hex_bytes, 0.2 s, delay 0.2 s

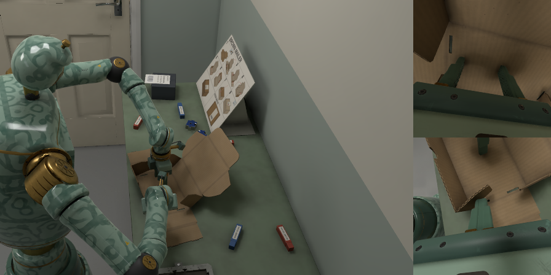R -65 1194 1112, -1 81 59, 98 -11 17, 0. L -76 1230 1283, 0 100 0, 38 0 -92, 64. Base. Camera 1245, 5 62 78, 100 -8 0

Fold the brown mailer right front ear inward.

87B75A8AA9A8687804FFF8008008008008008006B3800800800
